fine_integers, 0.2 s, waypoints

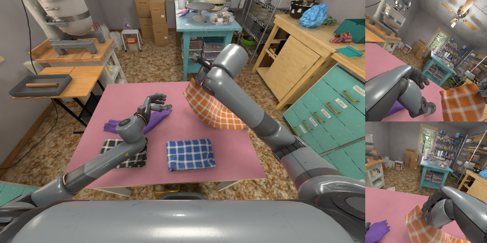R 584 -68 356, 16 38 -91, 97 -25 7, 0, tips 16 45 121, 24 56 124, 6 55 124, -13 51 121. L 537 79 278, 47 -82 -31, -87 -50 1, 46, tips 16 -16 124, 26 -77 125, 6 -78 125, -15 -78 121. Base. Head 0 54. Camera 123 0 695, 58 0 -81, 0 -100 0
58377,-6782,35567,-22725,-17851,-5433,0,1627,4525,12098,2428,5566,12413,560,5512,12350,-1290,5084,12121,53747,7889,27762,18681,-10683,13485,4552,1627,-1571,12364,2632,-7738,12463,560,-7808,12502,-1533,-7759,12101,0,0,0,-9,9485

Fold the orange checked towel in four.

58387,-6775,35568,-22640,-17941,-5418,0,2151,7086,10703,2336,3846,11677,560,4770,12020,-1307,5070,12120,53752,7903,27754,18701,-10705,13471,4553,1642,-1636,12364,2624,-7756,12464,560,-7818,12500,-1521,-7735,12104,-9,0,-5,-9,9456
